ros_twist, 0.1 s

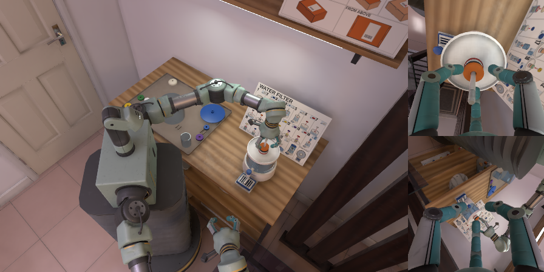R 355 -250 298, -1 77 -64, -1 64 77, 40, tips 0 -28 147, 24 14 147, -24 14 147. L 615 137 221, 0 0 -100, -1 100 0, 53, tips 0 34 147, 30 -17 146, -30 -17 146. Base. Camera 276 -551 1268, 4 59 -81, 100 -9 -2

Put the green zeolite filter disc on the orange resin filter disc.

right_twist: {linear: {x: 0.000, y: 0.000, z: 0.000}, angular: {x: 0.00, y: 0.00, z: 0.00}}
right_gripper: {position: 0.040}
right_thumb: {thumb_x: 0.000, thumb_y: 0.000, thumb_z: 0.000}
right_index: {index_x: 0.000, index_y: 0.000, index_z: 0.000}
right_middle: {middle_x: 0.000, middle_y: 0.000, middle_z: 0.000}
left_twist: {linear: {x: -0.032, y: 0.035, z: 0.210}, angular: {x: 0.01, y: 0.00, z: -0.05}}
left_gripper: {position: 0.053}
left_thumb: {thumb_x: 0.000, thumb_y: 0.000, thumb_z: 0.000}
left_index: {index_x: 0.000, index_y: 0.000, index_z: 0.000}
left_middle: {middle_x: 0.000, middle_y: 0.000, middle_z: 0.000}
cmd_vel: {linear: {x: 0.000, y: 0.000}, angular: {z: 0.00}}
